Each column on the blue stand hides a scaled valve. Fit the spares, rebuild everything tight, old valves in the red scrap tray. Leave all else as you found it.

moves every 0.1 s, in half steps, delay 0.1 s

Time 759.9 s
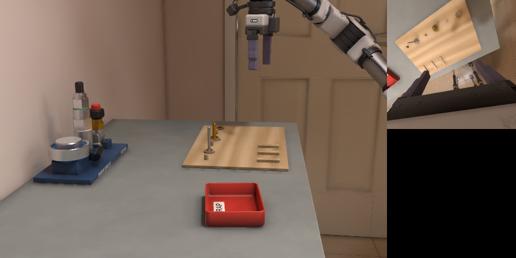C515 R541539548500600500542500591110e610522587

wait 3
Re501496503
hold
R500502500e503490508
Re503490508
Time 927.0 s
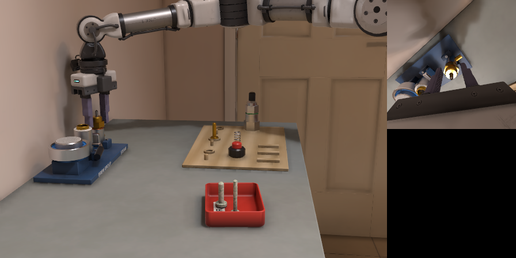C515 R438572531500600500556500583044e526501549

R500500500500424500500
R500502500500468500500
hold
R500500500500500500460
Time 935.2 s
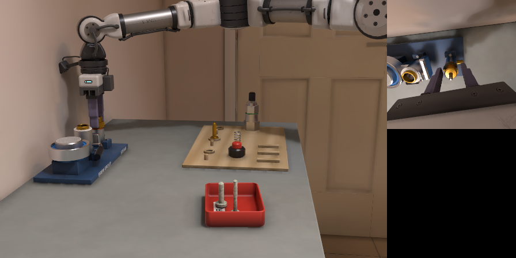C515 R438572531500600500504500600043e526502549

R500500500500500500465
hold
hold
R499500502500508500500
R499500502500544500500
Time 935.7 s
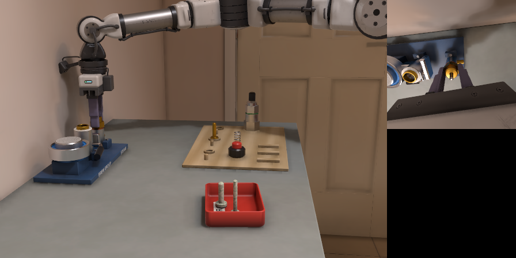C515 R438572530500600500504500600031e526502549

R499500502500584500500
R499500502498608499500
R499502502498612499500
R499502502498614499500
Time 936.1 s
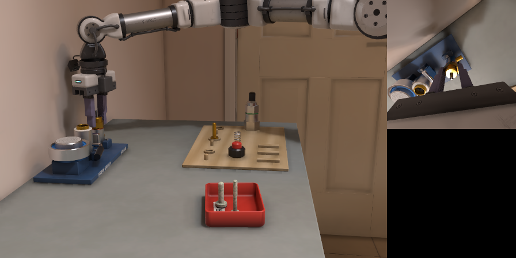C515 R438572530500600500556500583031e526502549

R499502502498614499500
R499502502498614499500
R499502502498614499500
R499502502496616498500
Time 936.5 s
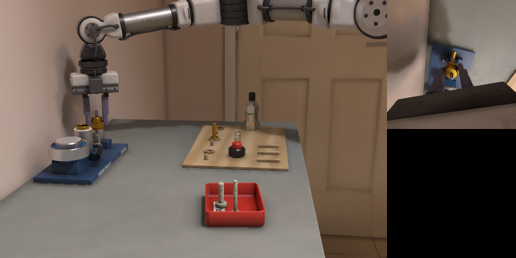C515 R438572530500600501598500520031e526501548

R499502502496612498500
R499502502498590499500
R499502502498562499513
R499502502498532499500
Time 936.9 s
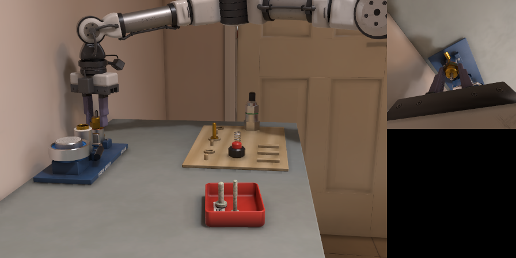C515 R438572530500600501589500455031e525500548

hold
hold
R500500500
hold
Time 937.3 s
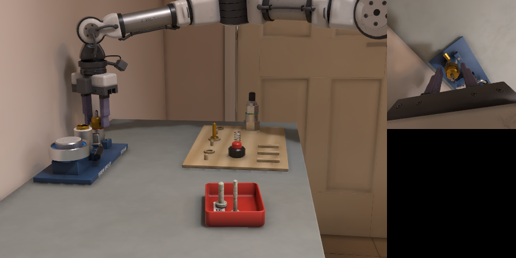C515 R437573531500600500585500447044e525500548

hold
hold
R500500500500454500500
R500500500501408503500
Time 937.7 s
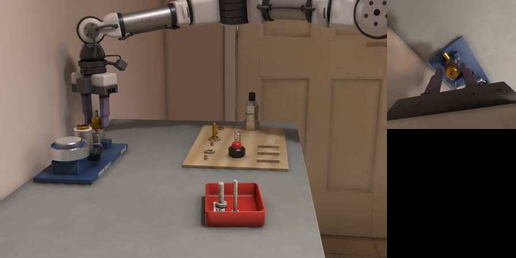C515 R437572531501600500585499447044e525500548

R500500500501380503500
R500500500502380501500
R500500500500378500500
R500502500500378500500
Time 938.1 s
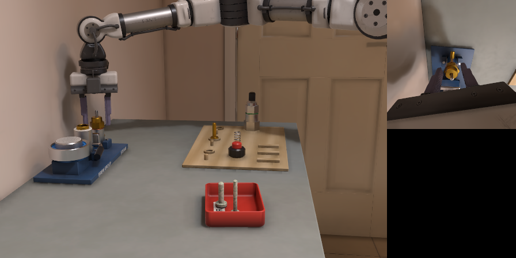C515 R437572531500600500599500514044e526501549

R500500500502378501500
R500500500502378501500
R500500500502378501500
R500500500500386500500
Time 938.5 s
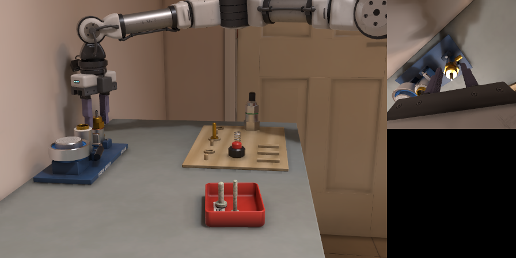C515 R437572531500600500547500588044e526502549

R500500500500424500500
hold
R500500500500494500500
R500500500500500500460
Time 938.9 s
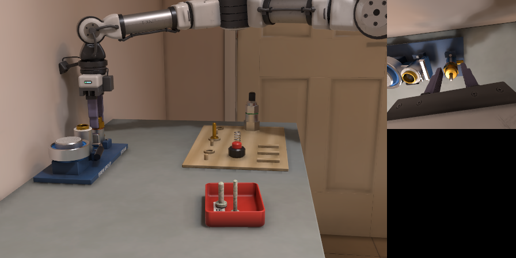C515 R437572531500600500505500600044e526503549

R500500500500500500460
R500500500500500500460
hold
R500500500500500500462
hold
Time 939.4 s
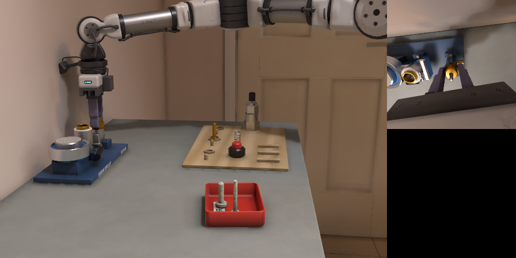C515 R437572530500600500504500600031e526503549

R502500501500508500500
R500500500500544500500
R502500501500584500500
R500500500500608500500
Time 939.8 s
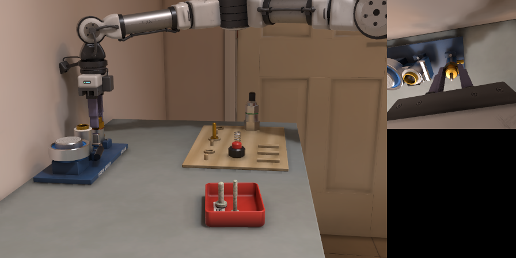C515 R437572530500600500514500599031e526503549

R502500501498612499500
R500500500498612499500
R500500500498612499500
R500500500498614499500
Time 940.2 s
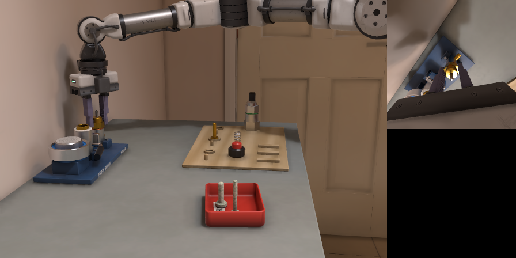C515 R437572531500600500578500563031e526502549

R500500500498614499500
R500500500498612499500
R500500500498608499500
R500500500496588498500
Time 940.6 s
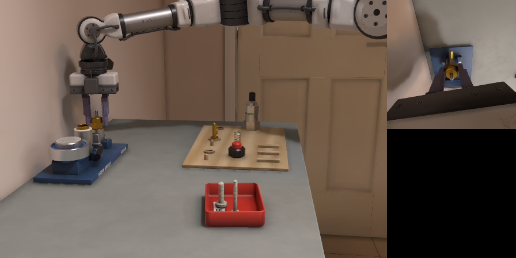C515 R438572531500600501600500490031e526501548

R500500500496562498513
R500500500498532499500
hold
hold
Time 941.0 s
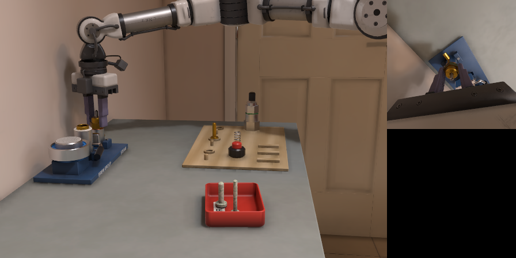C515 R438572531500600501585500447031e526500548

hold
hold
R500500500500492500500
R500500500500454500500
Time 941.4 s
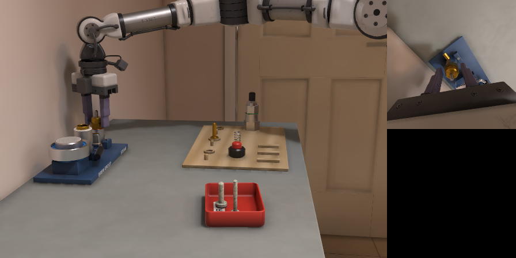C515 R438572531500600500584500446044e525500548

R500500500500410500500
R500500500500384500500
R500500500500378500500
R500500500500378500500
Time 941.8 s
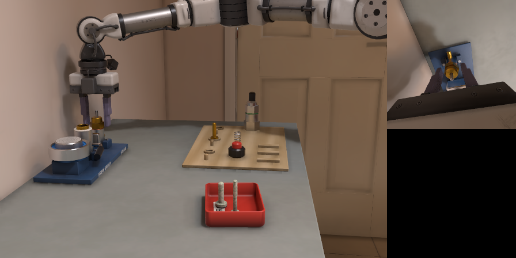C515 R438572531500600500599500483044e526501548

R500500500501378503500
R500500500501378503500
R499500502502378501500
R500500500500378500500
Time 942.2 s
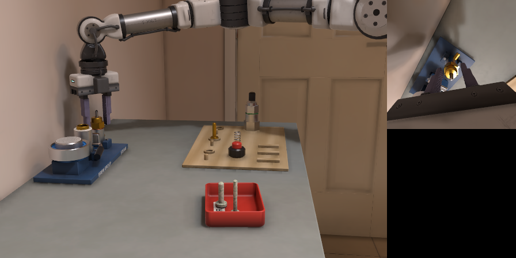C515 R438572531500600500579500562044e526502549

R500500500500386500500
R500500500500424500500
hold
hold
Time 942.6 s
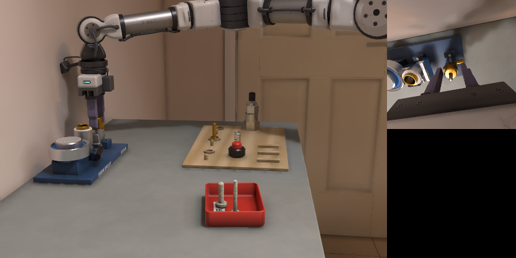C515 R438572531500600499507501600044e526503549

R500500500500500500460
R500500500500500500460
R500500500500500500460
R500500500500500500462
